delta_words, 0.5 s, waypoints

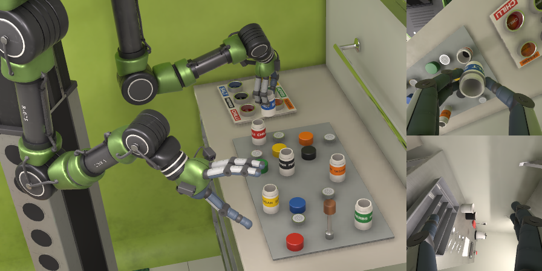R 4 841 1000, 91 20 -36, 19 -98 -8, 126, tips 0 -75 146, 12 74 147, -12 74 147. L 87 1086 1747, -1 100 -2, 49 2 87, 33, tips 0 24 143, 12 -26 146, -12 -26 146. Base. Camera 1246, -6 57 82, 99 10 0

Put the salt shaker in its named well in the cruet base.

R tipaway 0i500500500m500500500 L left 33 down 14 away 142 ccw 14 close 15t500459476i500538482m500538483 B500500500
